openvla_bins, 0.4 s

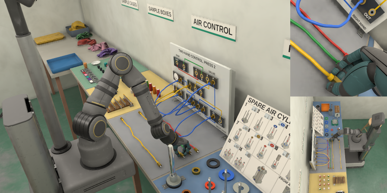R 166 264 1299, 9 86 50, 89 -29 35, 15, tips 13 26 104, 18 53 105, 4 54 105. Base. Camera 881, -12 -87 -48

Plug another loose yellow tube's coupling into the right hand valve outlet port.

128 128 128 128 128 128 0 129 135 125 127 124 126 128 128 128 128 128 128
